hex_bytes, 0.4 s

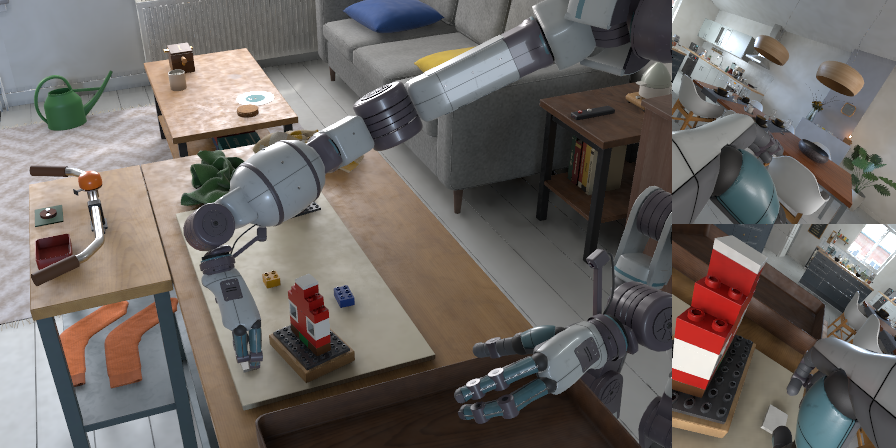R -209 988 1168, 0 100 0, 33 0 -94, 27, tips 24 26 133, 25 91 135, 8 55 93. L 161 743 824, -90 39 19, 29 22 93, 119, tips 21 14 152, 30 -130 154, 6 -130 154. Base. Camera 1030, -2 52 86, 100 4 0

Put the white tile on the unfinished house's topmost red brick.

80A80890180080381AC76800800800800800800800800800800800800800800800000800800800800800800800800800800800800
